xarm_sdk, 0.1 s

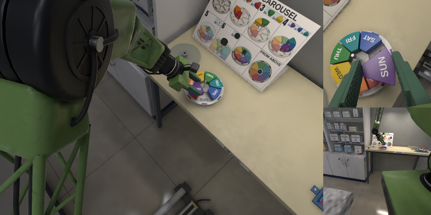R 894 63 898, 32 -59 -74, -88 -48 1, 47. Base. Camera 469 -68 1596, 36 26 -90, 53 -84 -3
arm.set_servo_cartesian([893.8, 63.0, 898.1, 179.6, -42.4, -61.2])
arm.set_gripper_position(381)
base.move(0.0, 0.0, 0.0)

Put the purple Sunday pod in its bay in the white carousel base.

arm.set_servo_cartesian([903.8, 45.6, 887.1, 178.2, -42.3, -59.8])
arm.set_gripper_position(333)
base.move(-0.1, 0.0, 0.0)
